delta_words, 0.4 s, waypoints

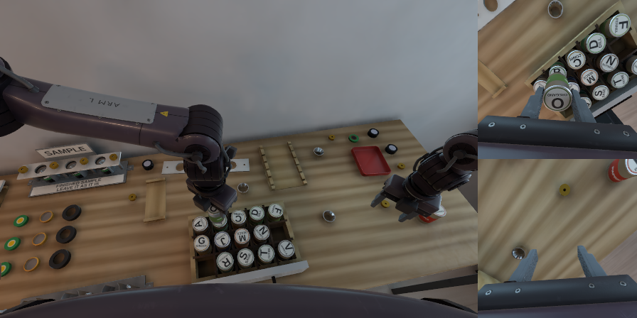R 426 610 248, 0 100 0, 82 0 -57, 66. L -63 558 235, 0 100 0, 82 0 -57, 44. Base. Head 0 55. Camera 742, 0 82 57, 100 0 0

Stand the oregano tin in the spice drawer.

R right 163 down 5 away 23 tipaway 0 L right 153 down 5 near 19 tipaway 0 close 10 B500500500 E500499
